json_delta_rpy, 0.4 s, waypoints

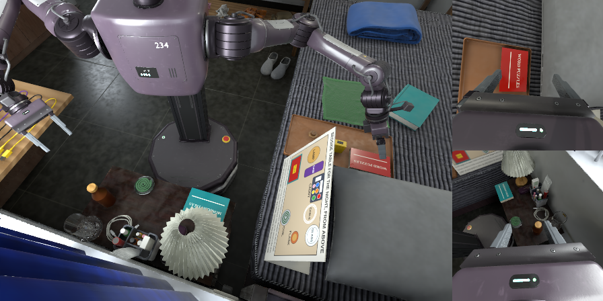R 306 -324 356, 40 58 -71, 82 -57 0, 70. L 200 780 221, 35 43 -83, 93 -28 24, 110. Base. Camera 696 237 973, -51 -3 -86, -4 100 -1

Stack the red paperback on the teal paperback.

{"right": {"position": {"x": 0.5, "y": 0.5, "z": -0.1}, "rotation": {"roll": 0.1, "pitch": 0.0, "yaw": 0.0}}, "left": {"position": {"x": -13.4, "y": 4.8, "z": -89.5}, "rotation": {"roll": 3.3, "pitch": 13.5, "yaw": 1.6}}, "base": {"forward": 0.0, "left": -0.1, "turn_left": 0.0}}
